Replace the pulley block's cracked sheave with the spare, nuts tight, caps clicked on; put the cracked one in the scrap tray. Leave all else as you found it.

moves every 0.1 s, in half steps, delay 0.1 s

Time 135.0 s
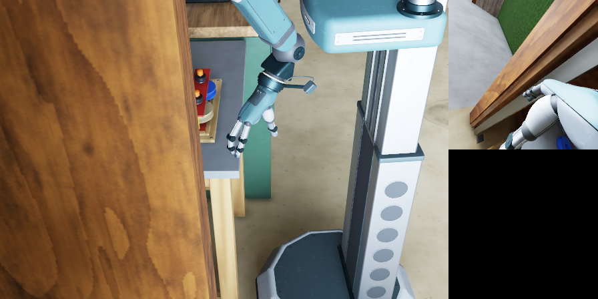C539 R507706510500600500419500441096t515488623i521606624m504606625e494575505

hold
R493500505500504500500
R482500514500510500500
R466502528500516500500
R451502538500522500500
R438502549500528500500
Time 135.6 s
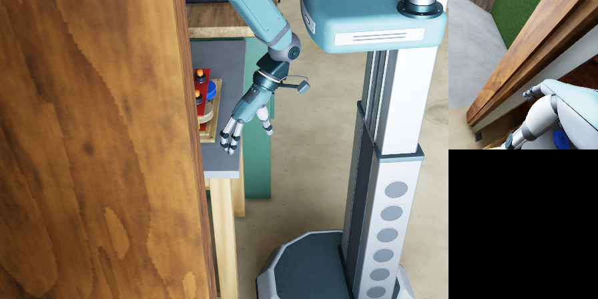C539 R501706515500600500414500450096t515488623i521606624m504606625e490574513

R427502558500532500500
R422502562500532500500
R420502563500532500500
R424502561500528500500
R432502555501522502500
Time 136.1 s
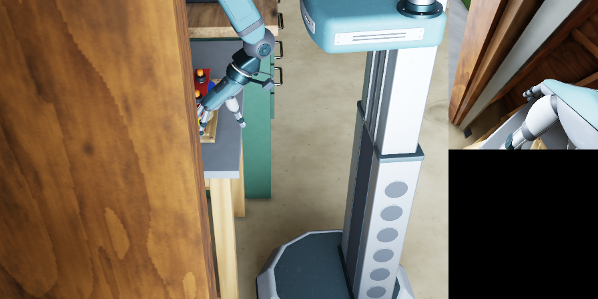C539 R481707529500600500403500476096t515488623i521606624m504606625e483570533

R447502545501516502500
R462500534500512500500
R478500520500508500500
R490500511
R497500503
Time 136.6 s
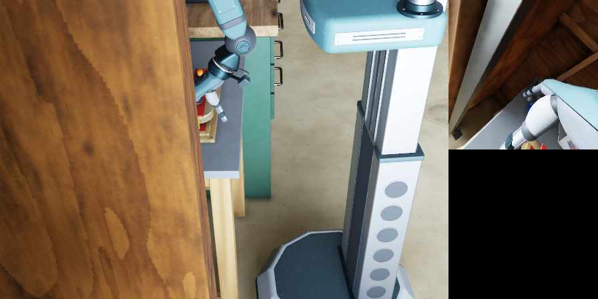C539 R473707536500600500401500485096t515488623i521606624m504606625e482568541

hold
hold
B498500497
B491500488
B482500476
B473501463
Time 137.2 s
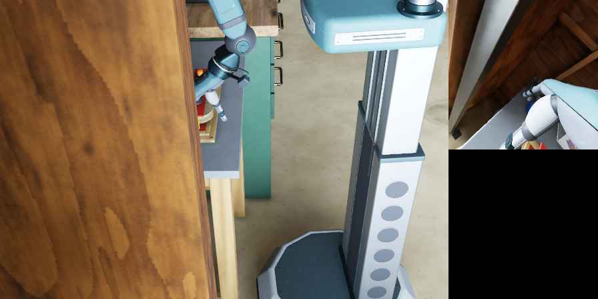C539 R474707538500600500401500487096t515488623i521606624m504606625e485568545

R505498502 B464502452
B457502442
R501500502 B451503436
B446504428
R503498501500500500500 B442504423
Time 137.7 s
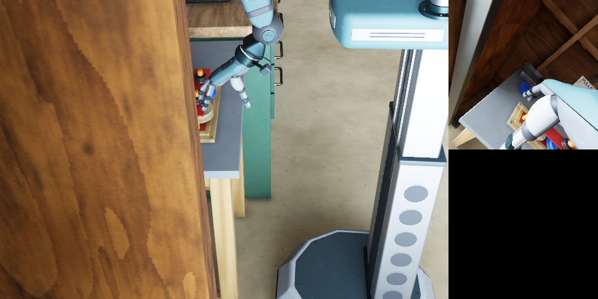C539 R494707558500600500400500507096t515488623i521606624m504606625e508568563

R503498501 B440504421
B440504420
B440505420
B442504423
B446504429
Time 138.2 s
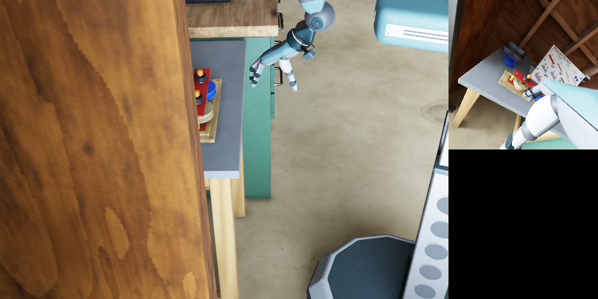C539 R530707577500600500407500536096t515488623i521606624m504606625e544568578

B452503436
B458503444
B465502455
R498500501 B474502466
R497500499 B482501478
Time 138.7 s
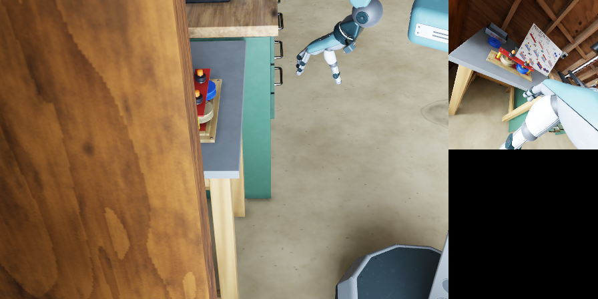C539 R558707584500600500416500554096t515488623i521606624m504606625e570568583

B492501490
B502501499
R498502501 B512501502
B522501504
B533501506
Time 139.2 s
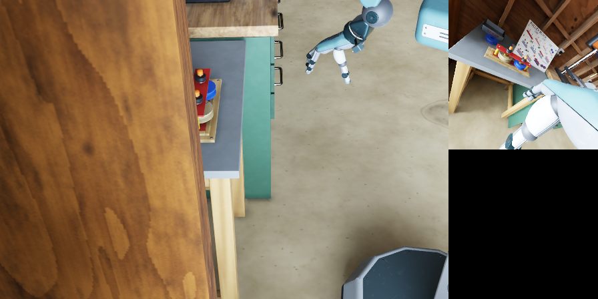C539 R559707585500600500417500555096t515488623i521606624m504606625e568568584

B542501507
B550501510
B557501513
R498500501 B564501516
B568501518
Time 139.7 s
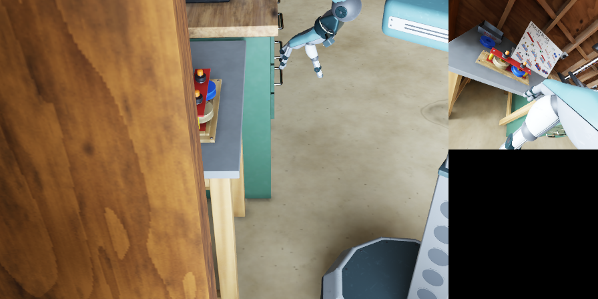C539 R537707596500600500414500551096t515488623i521606624m504606625e544568596

B570501520
B571501520
B571501520
B570501520
B567501520
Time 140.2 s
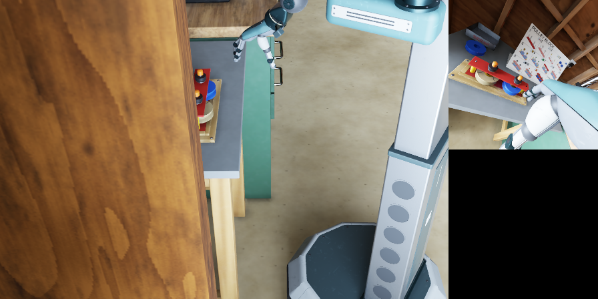C539 R504707610500600500410500544096t515488623i521606624m504606625e510568611

B561501518
B555501516
B548500514
B539500512
B529500510
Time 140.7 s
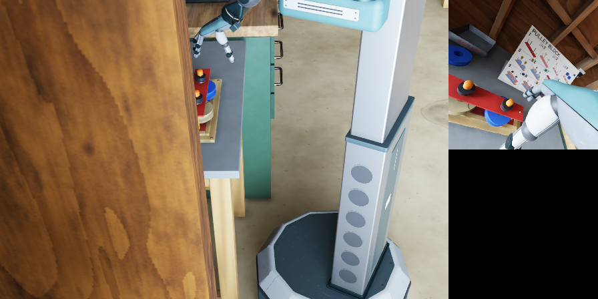C539 R476707620500600500408500539096t515488623i521606624m504606625e485568620

B520500507
hold
hold
hold
hold
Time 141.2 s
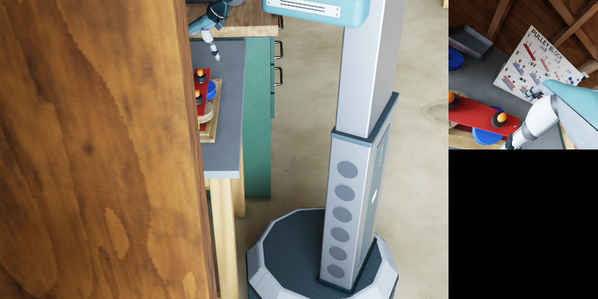C539 R470707622500600500407500538096t515488623i521606624m504606625e480568622

hold
hold
hold
hold
hold
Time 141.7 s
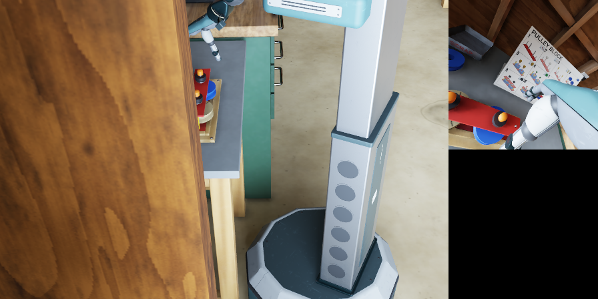C539 R470707622500600500407500537096t515488623i521606624m504606625e480568622

Ri498500500m500487500
Ri496500500m500461491
Ri495500500m501444468
Rm502456454
Ri498500500m502479461
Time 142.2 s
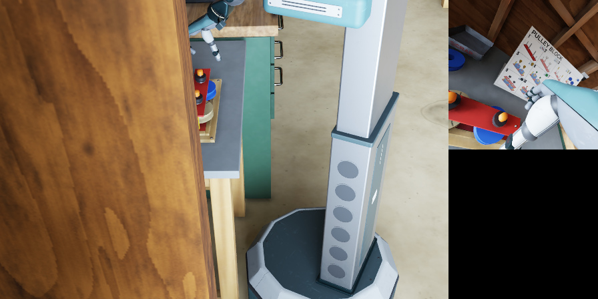C539 R470707622500600500407500537077t515488623i517605624m505554604e480568622

Rm501495481
Rm500499494
hold
R499502498t500509501i500491501m500500499
R496510491500496500500t500512501i500489501
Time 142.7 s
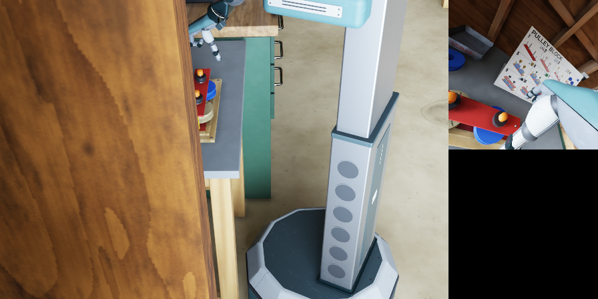C539 R470707622500600500407500537068t515490624i515602625m506544575e480568622

R493518483500494500500t500514501i500486501
R492518482500494500500t500512500i500487500
R494514485500494500500t500513500i500487500
Rt500513500i500488500
R499502498t500512500i500488500
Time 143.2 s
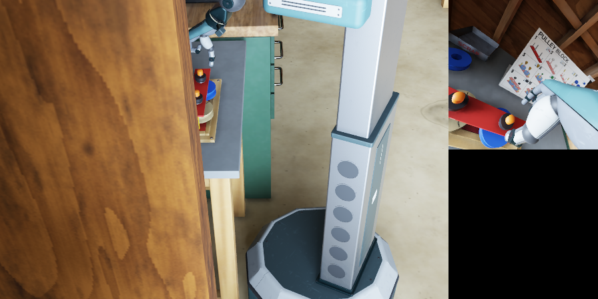C539 R468711618500600500406500533035t515512624i516581625m506544574e477572619

Rt500510500i500490500
Rt500508500i500495500
Rt500499500
Rt500505499i500492499m500500498
R500506500t500502500i500498500m501500500
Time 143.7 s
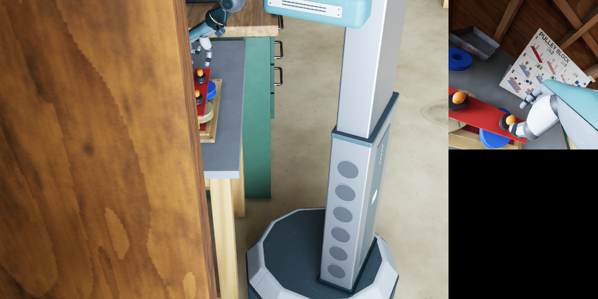C539 R468711618500600500406500533021t515521624i516570625m506544574e477572619

R500522500t501510498i501492498m500500499
R500536500t500500501i500503500m500500501
R498538501t499498501i499503501
R500530500
Rt500499500
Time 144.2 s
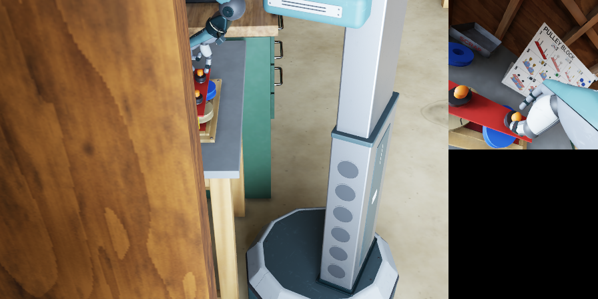C539 R468718618500600500406500533018t515523625i515570626m506543574e475580620

hold
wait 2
Rt500506500i500494500
hold
Rt500506500i500493500
Rt500505500i501493500
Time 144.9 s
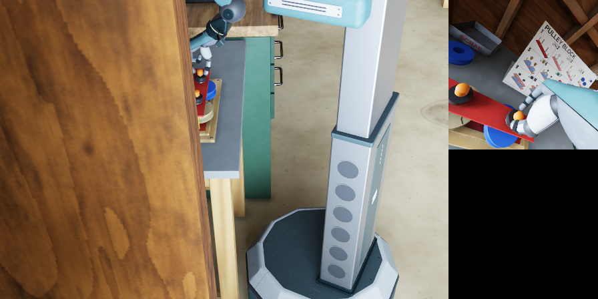C539 R468719618500600500406500533011t515528625i515565626m506543574e475581620

Rt500505500i501493500
Rt500503500i501493500
Rt500504499i500495499
Rt501511497i502489496m500500498
Rt501518494i503483493m500500497
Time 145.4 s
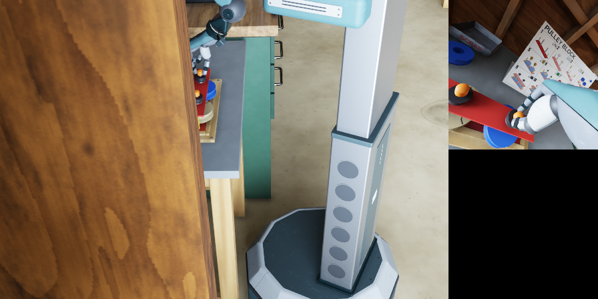C539 R468719618500600500406500533004t516532625i516559626m506544572e475581620

Rt501519493i503481492m500500497
Rt501520493i503480492m500500497
R500496500m500500497
R501492502m500500497
R501490502m500500497
R500486500
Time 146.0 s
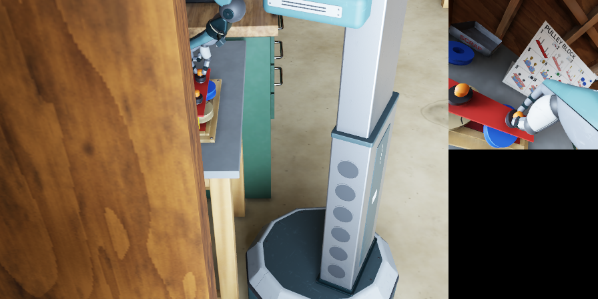C539 R468718618500600500406500533004t515532624i516559626m507544568e475580620

R500482500t502520493m500500497
R503478501500502500500
R508474508m500500497
R518478516500506500500
R529488527500512500500
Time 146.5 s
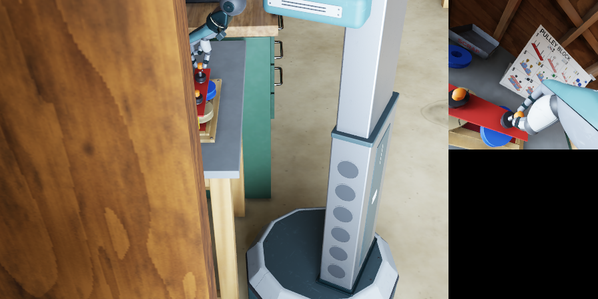C539 R470712620500600500406500535004t514533624i516559626m507544564e477574621

R542496541500518500500m500501499
R556500554500524500500
R569508564500530500500
R572524567500532500500
R565548559500528500500
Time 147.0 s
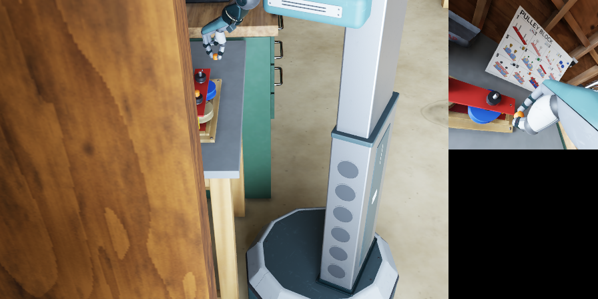C539 R484714633500600500417500555004t514533624i516559626m507545563e484579637

R548574545502522499500
R534590533502516499500
R526594524500512500500
R518582516500508500500
R510564509t504520493
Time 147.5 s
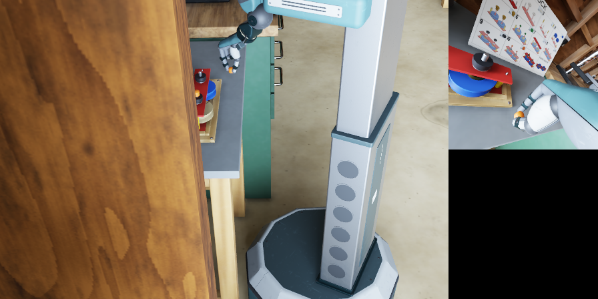C539 R492735641500600500425500566004t514533624i516559626m507545563e490602648

R503544503
R503528501
R501516502
R501506502500500500500
hold
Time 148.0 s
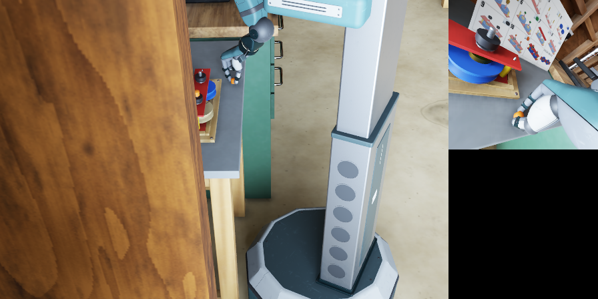C539 R493742641500600500425500567004t515532624i516559626m507545563e490609648

hold
Rt503517495i503484494
Rt501507498i501493498
Rt500499500i500501500
Rt500497500i499503500
Rt500496500i499505500
Rt500491499i499512499m500499504
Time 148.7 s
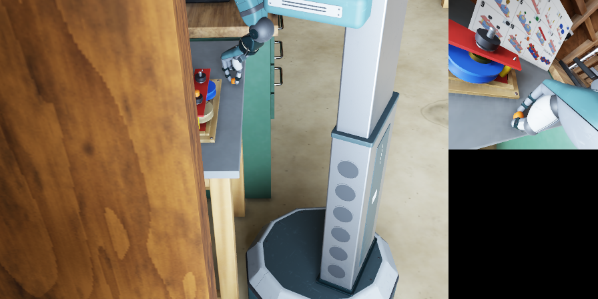C539 R493742641500600500425500567009t515529625i516561626m507545563e490609648

Ri499513499
Rt500497500i500509500m500499507
Ri500501500m500499507
Ri500498500m500500506
hold
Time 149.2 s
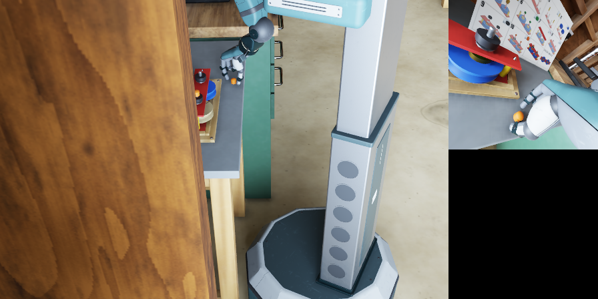C539 R493742641500600500425500567020t515523624i515572625m507543572e491609648

hold
R500482500i500499500
R499460498m499500501
R497436493500496500500
R494420485500494500500
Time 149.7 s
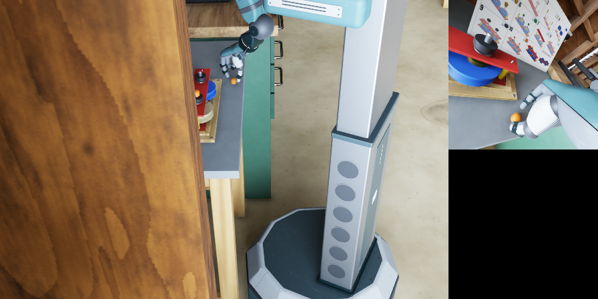C539 R493737641500600500425500566019t515523625i515571625m506543574e490602648

R489406479500492500500
R485404471500488500500
R476416454500480500500
R468434435500474500500
R459462420500468500500
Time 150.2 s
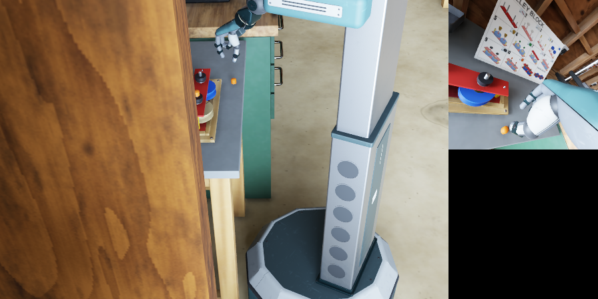C539 R489714633500600501418500557019t515523625i515571625m506543574e484579638

R456486412499464498500
R452500410497464499500
R451502408498464501500
R452502403498462501500
R452502403500464500500
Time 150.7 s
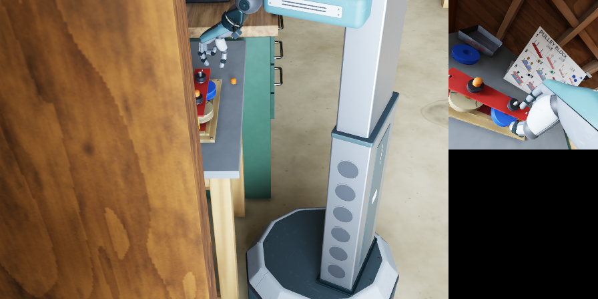C539 R477712611500600500404500528019t515523625i515571625m506543574e474576613

R454502409498466501500
R460502417498472501500
R470500435498478501500
R480500454498486501500
R490500476
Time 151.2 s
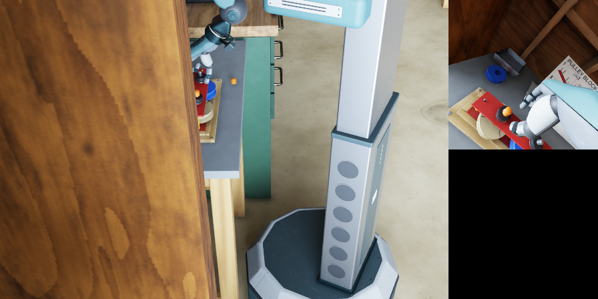C539 R467712591500600500400500503019t515523625i515571625m506543574e472574594

hold
hold
hold
R500514500
R500530500
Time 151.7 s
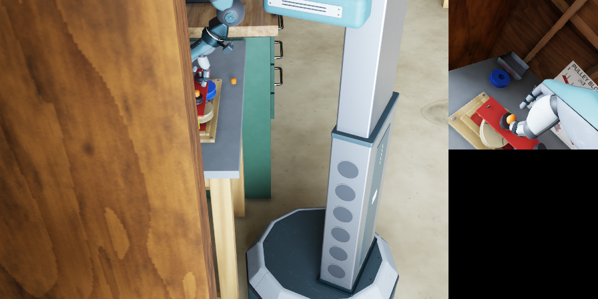C539 R466712589500600500400500502019t515523625i515571625m506543574e472575593

R500534500
R500528500
R502518499
hold
hold
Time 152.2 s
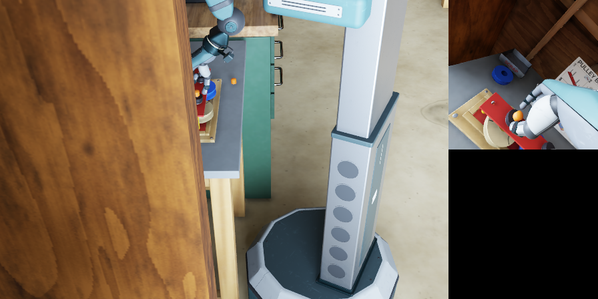C539 R466719589500600500400500502019t515523625i515571625m506543574e470582593

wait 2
Rt500505500i500496500
hold
Rt500505500i500496500
Rt500505500i500496500
Rt500504500i500496500
